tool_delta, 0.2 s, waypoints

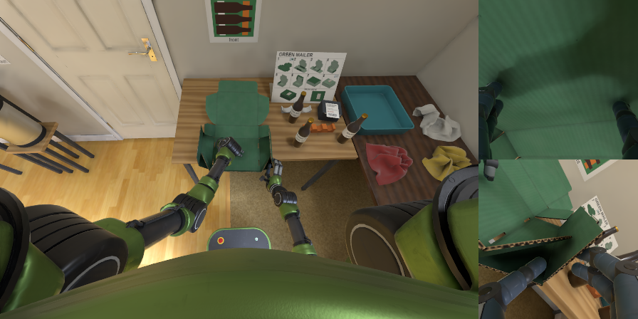R 188 837 401, 5 14 99, 43 -89 11, 30, tips 0 -23 144, 12 25 146, -12 23 146. L -36 894 524, 23 90 36, -88 4 48, 126, tips 0 75 145, 12 -73 147, -12 -74 147. Base. Camera 913, 1 89 45, 100 -2 0

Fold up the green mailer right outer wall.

R506498500496495472504t500497501i500500499m500502500 L507500509500501500491t500490504i500519505m500500500 B500500500
